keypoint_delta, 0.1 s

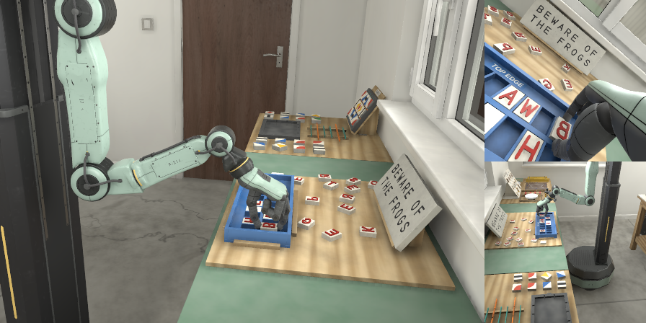R 91 562 1104, 4 100 -1, 99 -4 -12, 24, tips 19 27 148, 20 85 150, 8 54 76, -14 52 67. Base. Camera 614, 1 33 94, 100 -3 0

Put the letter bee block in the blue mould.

R501500498515499502485501505t500507499i501492499m500499501r500500500 B500500500
